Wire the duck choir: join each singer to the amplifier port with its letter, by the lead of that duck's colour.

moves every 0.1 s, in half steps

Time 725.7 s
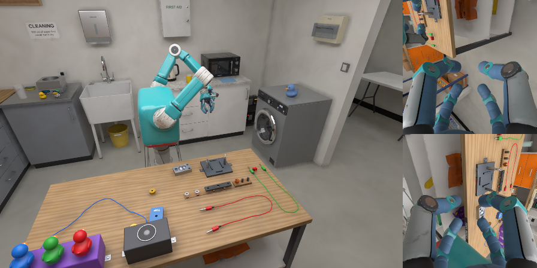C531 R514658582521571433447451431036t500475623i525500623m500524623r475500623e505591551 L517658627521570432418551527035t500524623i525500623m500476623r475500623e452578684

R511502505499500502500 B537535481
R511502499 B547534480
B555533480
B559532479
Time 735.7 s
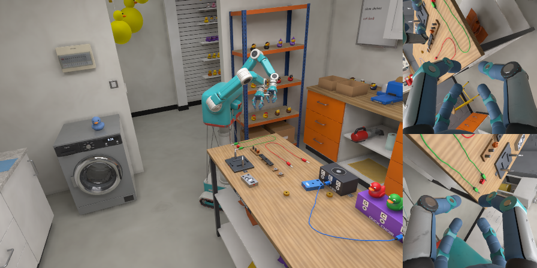C526 R593681726468571437414450487036t500475623i525500623m500524623r475500623e567614711 L627681756468570437460550576035t500524623i525500623m500476623r475500623e617600846

R499498498 B520456439
B520454439
B519452437
L499498498 B519450438
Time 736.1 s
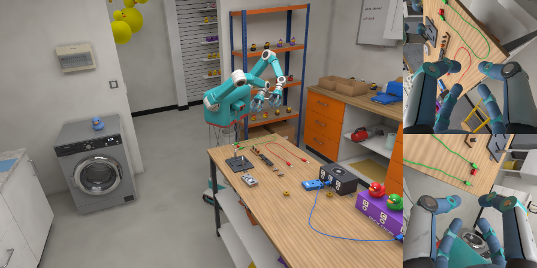C526 R585681709453571447414450509036t500475623i525500623m500524623r475500623e556614701 L625681730453571447480550584035t500524623i525500623m500476623r475500623e638600819

B519448441
B518445443
B517443444
B516441449
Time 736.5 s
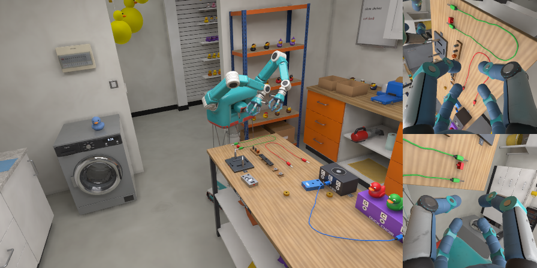C526 R574681695443571459418450528036t500475623i525500623m500524623r475500623e544614694 L619681706442571459500550586035t500524623i525500623m500476623r475500623e651600790

B514438454
B513436459
B511434464
B510432470
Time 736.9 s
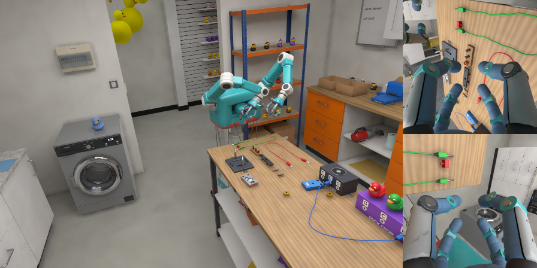C526 R564681685436571470425450543036t500475623i525500623m500524623r475500623e534614690 L610681688436571470515550585035t500524623i525500623m500476623r475500623e657600764

B508431477
B506429484
B504427490
B502426498
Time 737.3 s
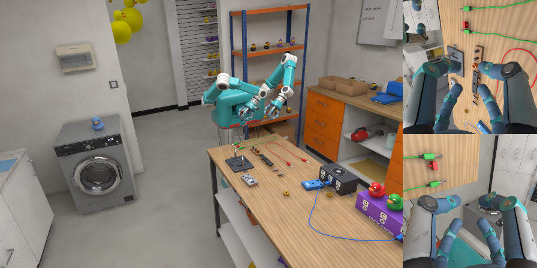C526 R558681680433571477430450550036t500475623i525500623m500524623r475500623e527614688 L603681678433571477524550583035t500524623i525500623m500476623r475500623e658600747

L501496504 B500425506
hold
hold
hold
